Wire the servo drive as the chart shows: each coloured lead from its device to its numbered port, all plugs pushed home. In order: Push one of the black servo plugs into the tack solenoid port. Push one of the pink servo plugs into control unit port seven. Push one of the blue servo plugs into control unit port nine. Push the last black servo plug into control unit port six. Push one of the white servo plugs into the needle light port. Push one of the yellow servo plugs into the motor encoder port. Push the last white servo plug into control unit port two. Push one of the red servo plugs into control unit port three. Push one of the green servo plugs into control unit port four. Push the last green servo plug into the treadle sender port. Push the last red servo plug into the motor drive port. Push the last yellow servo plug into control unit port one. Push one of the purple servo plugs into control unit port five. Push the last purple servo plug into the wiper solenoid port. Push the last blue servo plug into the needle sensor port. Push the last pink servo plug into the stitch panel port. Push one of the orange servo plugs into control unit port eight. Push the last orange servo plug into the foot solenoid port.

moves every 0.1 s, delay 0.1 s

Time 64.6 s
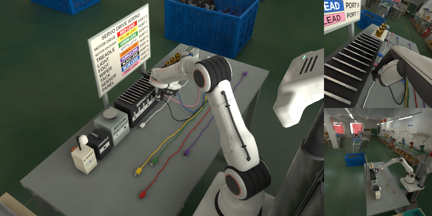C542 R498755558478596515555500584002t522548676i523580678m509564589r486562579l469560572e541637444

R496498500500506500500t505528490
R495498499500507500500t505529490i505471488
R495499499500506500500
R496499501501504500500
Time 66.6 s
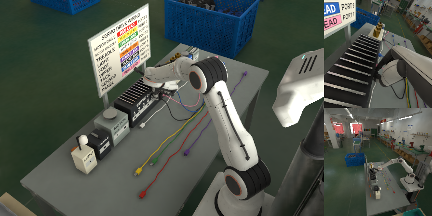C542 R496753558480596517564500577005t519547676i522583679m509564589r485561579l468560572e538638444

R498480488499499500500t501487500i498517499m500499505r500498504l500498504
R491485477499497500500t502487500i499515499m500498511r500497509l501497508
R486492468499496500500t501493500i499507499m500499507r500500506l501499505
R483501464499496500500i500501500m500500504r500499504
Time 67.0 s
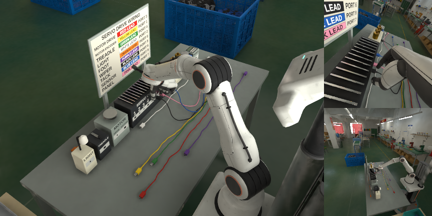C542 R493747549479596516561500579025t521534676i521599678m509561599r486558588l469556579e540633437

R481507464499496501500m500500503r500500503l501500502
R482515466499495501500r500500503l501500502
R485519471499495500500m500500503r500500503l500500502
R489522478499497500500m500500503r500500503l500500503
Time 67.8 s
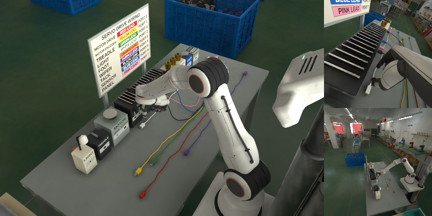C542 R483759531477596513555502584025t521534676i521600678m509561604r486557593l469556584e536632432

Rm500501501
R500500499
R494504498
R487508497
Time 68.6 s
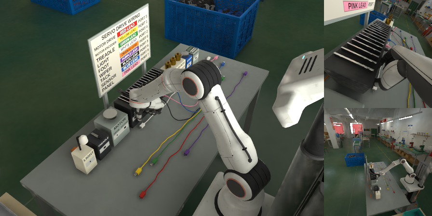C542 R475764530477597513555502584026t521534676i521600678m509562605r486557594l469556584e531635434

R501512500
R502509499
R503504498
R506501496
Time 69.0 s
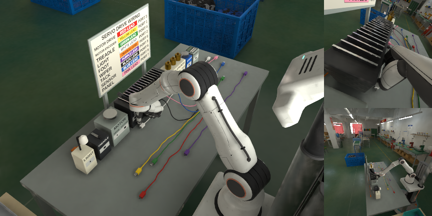C542 R476768530477596513555502584026t521534676i521599678m509562605r486557594l469556584e529638436

R511500493
R514499490
R515499490
R515499490
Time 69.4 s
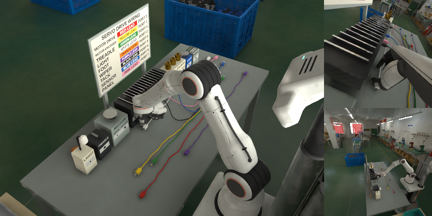C542 R480768527477596513554502584026t521534676i521599678m509562605r486557594l469556584e531636434

R515500490
R514498490
R509493494
R502485499
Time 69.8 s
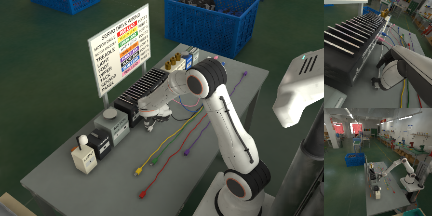C542 R486767523477596513554502584026t521534676i521599678m509562605r486557594l469556584e535632431

R500477500500498500500
R500471500500494500500
R502475499501489500500
R502484499501485501500
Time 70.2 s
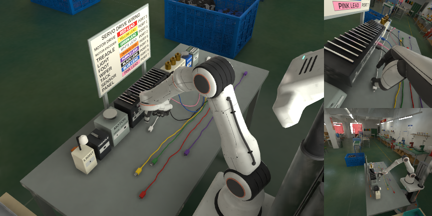C542 R486758523476596512549501587026t521534676i521599678m509562605r486557594l469556584e539628428

R503491498501482501500
R503494498501482501500
R502496497501482502500
R502496497501482502500
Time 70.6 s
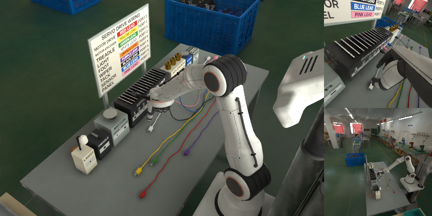C542 R486755522473596507524500597026t521534676i521599678m509562605r486557594l469556584e546625424

R502495498501482502500
R502495499501482502500
R503496498501482502500
R502495498500482502500
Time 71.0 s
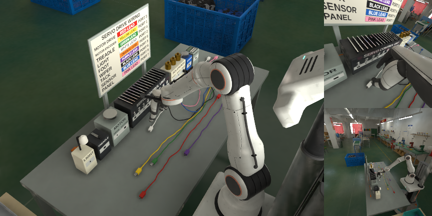C542 R487753521470595500497499600026t521534676i521599678m509562605r486557594l469556584e551623424

R502495499500482501500
R501495500500482501500
R501496499500482501500
R501495499500482501500
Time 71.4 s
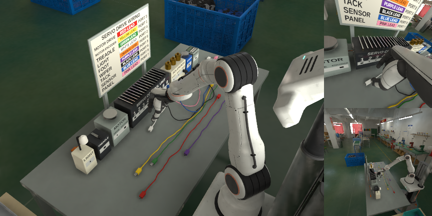C542 R487752520470595492469498595026t521534676i521599678m509562605r486557594l469556584e554623426

R501495499500482500500
R502496499500482500500
R501496498500482500500
R501496499500482499500
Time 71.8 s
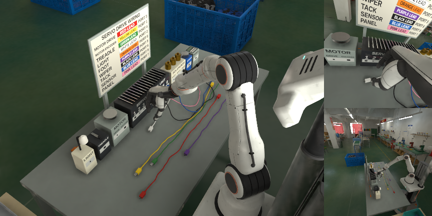C542 R488750520474595485444498583026t521534676i521599678m509562605r486557594l469556584e556625430

R500496498500483499500
R500497498500483499500
R500503498500482498500
R500511499500483498500
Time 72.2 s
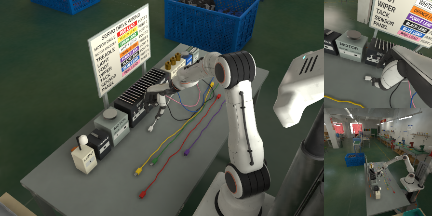C542 R488749518482596480424500565026t521534676i521599678m509562605r486557594l469556584e556627435

R500519499500488499500
R500523499500493500500
R501515499500498500500
R501505499
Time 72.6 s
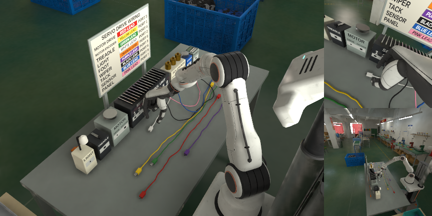C542 R489758518488596477414501552026t521534676i521599678m509562605r486557594l469556584e553633444

hold
hold
R497504496500494500500t501502501i500496500
R495510493500489500500t501504501i500494500
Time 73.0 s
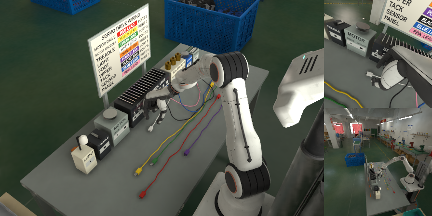C542 R488759518488597477413501549025t521534676i522599678m509562605r486557594l469556584e553634444

R494513493500489501500t501505500i500494500
R496512494500491501500t500506500i500494500
R498512496500494500500t500506500i500494500
R499512498i500494500
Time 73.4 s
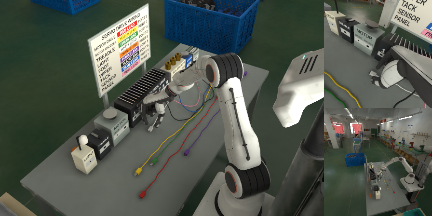C542 R486764516491597475407501537016t522540677i522593679m509562605r486557594l469556584e551637448

R500509499t500505500i500493500
R501506499t499505500i500493500
R501505499t500506500i501493500
R501504499t500506500i501493500
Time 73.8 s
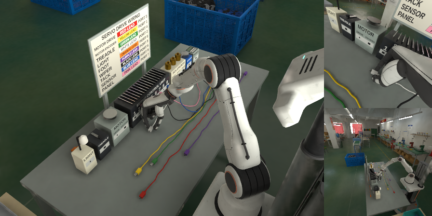C542 R486768515492596475407501536005t521547677i522583679m509562605r486557594l469556584e550640451

R500502499t500506500i501493500
Rt500506498i501494498m500500499
Rt501514495i502487494m500500496r500501496l501500497
Rt501521492i503480491m500499495r500500496l501501496
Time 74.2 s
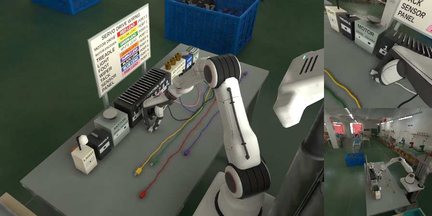C542 R486769516491597475407501536002t522548677i523581679m509562605r486557594l469556584e550640451

Rt502523492i504479492m500500495r500500496
Rm500500495r500500496l501501496
Rm500500496r500500496
R501500499t502521493i502479492m500500496r500501496l501501497
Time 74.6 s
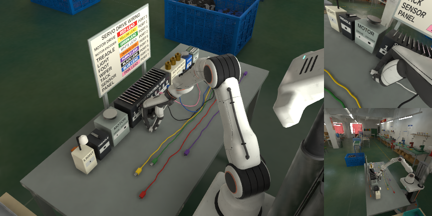C542 R486769515492597475407501536001t522549676i525580678m509562598r486557588l470557579e550640451

R500498497500501501500m500500496r500501496l500501497
R496490490500503501500
R491482481501506500500t503518494i503482493m500500496r500501496l500501497
R485474470501510500500t503516495i503484494m500500496r500501496l500501497
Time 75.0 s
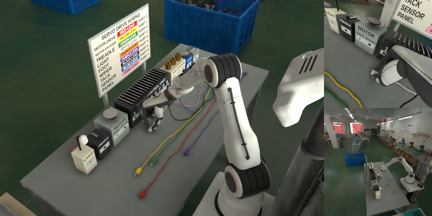C542 R485766513490596475408500540001t521549676i523580678m509562594r486558584l470558575e550638449

R481471462501512500500t503518494i503482493m500501496
R478474459501512500500t503520494i503480493r499502498
R476479457502511500500t503521493i503479492m500502498l500500499
R475481456502511500500r499502499
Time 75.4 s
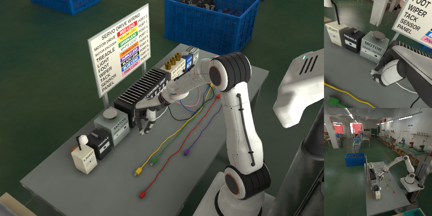C542 R475755495485597480418499557001t521549676i524580678m509563590r486560580l469559573e551624426

R475482455502510500500
R474483455502509501500
R474484456503508502500
R475485457503507502500
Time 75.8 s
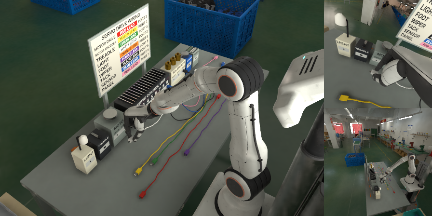C542 R464748478482597486426496568002t521549676i523580678m509564589r485561579l469559572e554619413

R475484456502506502500
R474484457502506503500
R474484457502506503500
R475485456501506503500
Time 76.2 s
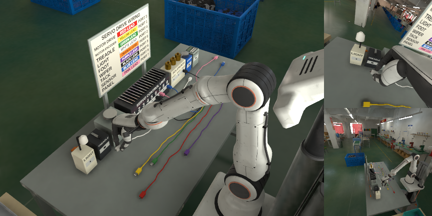C542 R452740457477597493436490576002t521549676i523580678m509564589r485561579l469559572e560616399

R474485456500506503500
R475486457500506503500
R474485457499506504500
R474484456499507504500
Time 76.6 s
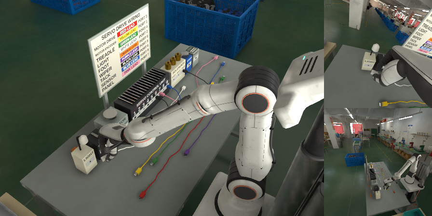C542 R440734438471596497445486582002t521549676i523580678m509564589r485561579l469559572e561616396

R474485457498508503500
R474486458497508503500t504521493
R474485458497509504500
R474485459497510504500
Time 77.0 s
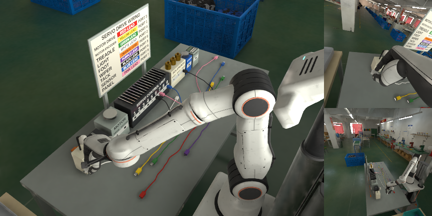C542 R430728421466594498455486588002t521549676i523580678m509564589r485561579l469559572e557616394

R473484457496511503500
R474485458495512503500
R475485459494512504500
R475486461493513504500
